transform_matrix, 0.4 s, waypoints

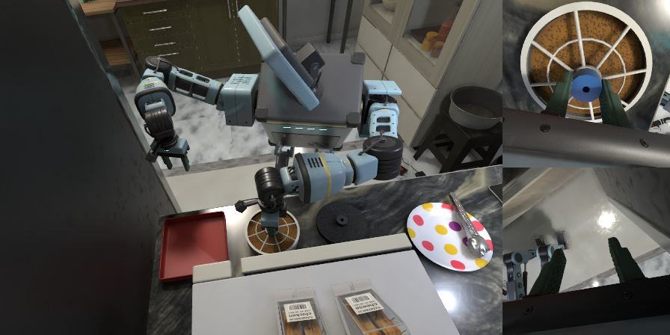R 366 -430 966, 0 0 -100, 0 -100 0, 56. L 528 -74 918, 0 0 -100, -100 -8 0, 34. Base. Camera 960 9 1703, -63 -18 -75, -19 98 -8
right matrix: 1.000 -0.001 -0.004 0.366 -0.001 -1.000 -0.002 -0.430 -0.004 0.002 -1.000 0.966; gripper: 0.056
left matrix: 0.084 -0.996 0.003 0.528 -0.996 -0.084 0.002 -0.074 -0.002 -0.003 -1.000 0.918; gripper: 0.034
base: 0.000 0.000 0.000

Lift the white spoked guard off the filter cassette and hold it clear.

right matrix: 1.000 0.000 0.000 0.366 0.000 -1.000 0.000 -0.431 0.000 0.000 -1.000 0.966
left matrix: 0.084 -0.996 0.001 0.528 -0.996 -0.084 0.005 -0.073 -0.005 -0.001 -1.000 0.918; gripper: 0.050
